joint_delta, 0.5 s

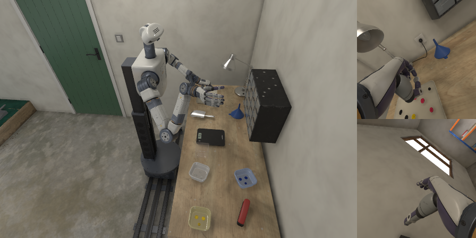R joints 31 34 4 136 -21 -79 116, 523 -417 616, 99 -4 16, -6 -98 16, 96, tips 15 -12 123, 21 106 124, 4 106 125, -13 107 122, -28 104 102. L joints 3 58 -38 131 -9 -61 73, 464 250 147, 35 0 -94, -93 -7 -35, 7, tips 18 -30 107, 18 -61 108, 6 -44 65, -10 -41 58, -21 -41 52. Torso joints 803. Base. Camera 455 -1227 1188, -14 72 -68, 99 15 -5

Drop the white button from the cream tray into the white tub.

L528450488528407523462493t500498498i501505497m500500500r500500500l501501500
